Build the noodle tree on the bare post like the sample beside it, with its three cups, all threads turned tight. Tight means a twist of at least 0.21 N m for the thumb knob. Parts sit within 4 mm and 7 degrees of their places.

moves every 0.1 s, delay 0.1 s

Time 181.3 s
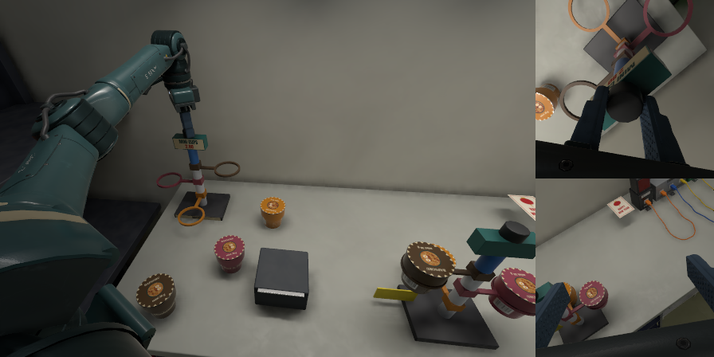C536 R636537272541557571587500450110e619537164 L444579408500600500455500589031e427543337 E535536

L500500499500545501500
L500500499501554501500
L500500499501555500500
L500500499501557500500
L500500499502557500500
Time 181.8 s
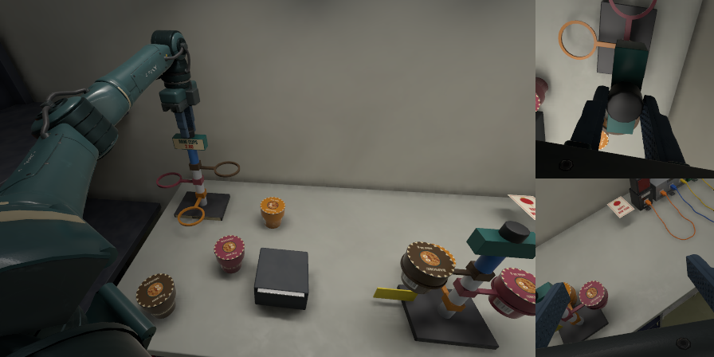C536 R636537272541557571587500450110e619537164 L444579408500600500529501596031e427542337 E535536

L500500499502556500500
L500500499502556500500
L500500499502557499500
L500500499501556499500
L500500499501557500500
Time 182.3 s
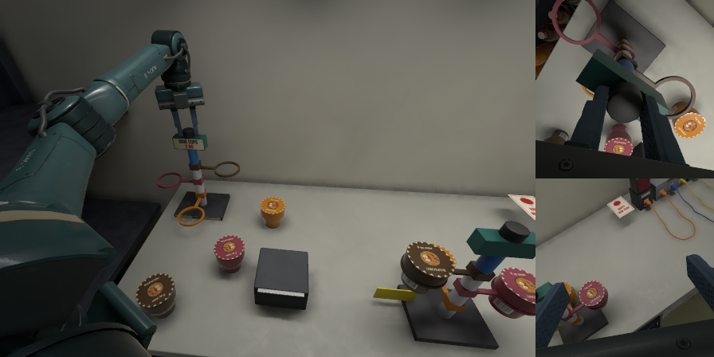C536 R636537272541557571587500450110e618537164 L443579408499600500598501522031e426542337 E535536

L500500499501556500500
L500500499501556500500
L500500499501555500500
L500500499501556500500
L500500499501556501500
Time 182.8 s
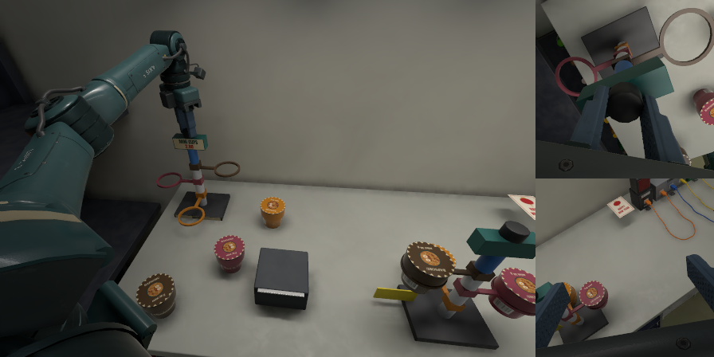C536 R636537272541557571587500450110e619537164 L443579408501600501567500426031e426542337 E535536

L500500500501556501500
L500500500501556501500
L500500500502557500500
L500500500502553500500
L500500500501533500500
